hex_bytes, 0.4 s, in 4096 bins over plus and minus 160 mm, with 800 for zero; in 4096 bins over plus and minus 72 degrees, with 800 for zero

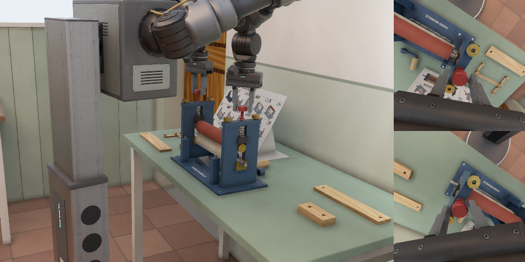R 159 300 1371, 0 100 0, -94 0 33, 40. L 16 299 1657, 0 100 0, -68 0 74, 41. Base. Camera 582, 1 27 96, 100 -3 0

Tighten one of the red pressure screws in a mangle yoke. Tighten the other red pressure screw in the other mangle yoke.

8008008007FF8016ACA1C8008008008008006BBA1B800800800
